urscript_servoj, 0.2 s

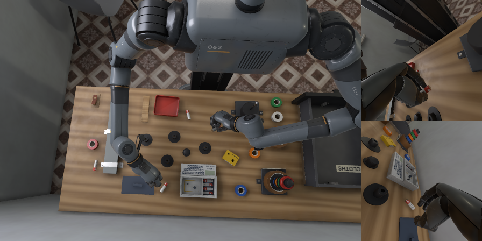R joints -13 32 -8 84 -92 38 79, 473 -261 77, 39 0 -92, 50 84 21, 25, tips 17 26 124, 25 67 125, 6 67 124, -13 40 67. L joints 36 53 -88 110 -105 34 83, 233 17 91, 33 -25 -91, 79 60 12, 8, tips 16 -35 123, 25 -59 125, 6 -59 124, -13 -42 57. Torso joints 823. Base. Camera 449 -138 1129, -22 -1 -97, -5 100 0
servoj([-0.2245, 0.5645, -0.1358, 1.4654, -1.6050, 0.6613, 1.3843]) # right
rq_move(190) # right
set_thumb([0.017, 0.026, 0.124]) # right
set_index([0.025, 0.067, 0.125]) # right
set_middle([0.006, 0.067, 0.124]) # right
set_ring([-0.013, 0.040, 0.067]) # right
servoj([0.6218, 0.9234, -1.5407, 1.9285, -1.8266, 0.6001, 1.4450]) # left
rq_move(234) # left
set_thumb([0.016, -0.035, 0.123]) # left
set_index([0.025, -0.059, 0.125]) # left
set_middle([0.006, -0.059, 0.124]) # left
set_ring([-0.013, -0.042, 0.057]) # left
set_torso([0.823])
set_base([0.000, 0.000, 0.0000])

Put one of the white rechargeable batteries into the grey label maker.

set_index([0.025, 0.067, 0.124]) # right
servoj([0.5074, 0.9829, -1.4739, 1.8998, -1.6311, 0.4208, 1.3467]) # left
rq_move(255) # left
set_thumb([0.019, -0.054, 0.116]) # left
set_index([0.024, -0.047, 0.121]) # left
set_middle([0.006, -0.050, 0.120]) # left
set_ring([-0.013, -0.042, 0.056]) # left
set_base([0.000, 0.000, -0.0004])
